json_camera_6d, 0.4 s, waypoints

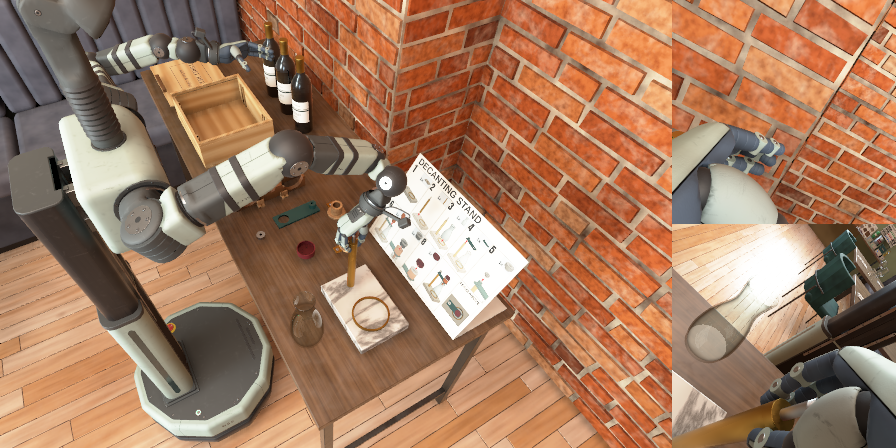R 40 51 1104, 1 62 78, -93 29 -22, 14, tips 14 23 105, 22 51 106, 5 49 105, -9 36 47. L -217 -461 1253, 81 55 -20, -57 65 -50, 81, tips 13 10 103, 18 -89 104, 3 -89 105, -11 -90 102. Base. Camera 1112, 1 -63 -78
{"right": {"position": [0.040, 0.051, 1.104], "rotation": [0.365, 0.727, -0.582, -0.931, 0.290, -0.221], "gripper": 0.014, "thumb": [0.014, 0.023, 0.105], "index": [0.022, 0.051, 0.106], "middle": [0.005, 0.049, 0.105], "ring": [-0.009, 0.036, 0.047]}, "left": {"position": [-0.217, -0.461, 1.253], "rotation": [0.146, -0.523, -0.840, -0.572, 0.648, -0.503], "gripper": 0.081, "thumb": [0.013, 0.010, 0.103], "index": [0.018, -0.089, 0.104], "middle": [0.003, -0.089, 0.105], "ring": [-0.011, -0.090, 0.102]}, "base": [0.000, 0.000, 0.000]}

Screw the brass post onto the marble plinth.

{"right": {"position": [0.040, 0.051, 1.103], "rotation": [0.381, 0.725, -0.574, -0.925, 0.304, -0.230], "gripper": 0.018, "thumb": [0.014, 0.021, 0.105], "index": [0.022, 0.052, 0.106], "middle": [0.005, 0.052, 0.105], "ring": [-0.009, 0.035, 0.048]}, "left": {"position": [-0.217, -0.462, 1.253], "rotation": [0.145, -0.522, -0.840, -0.572, 0.649, -0.502], "gripper": 0.081, "thumb": [0.013, 0.010, 0.103], "index": [0.018, -0.089, 0.104], "middle": [0.003, -0.089, 0.105], "ring": [-0.011, -0.090, 0.102]}, "base": [0.000, 0.000, 0.000]}
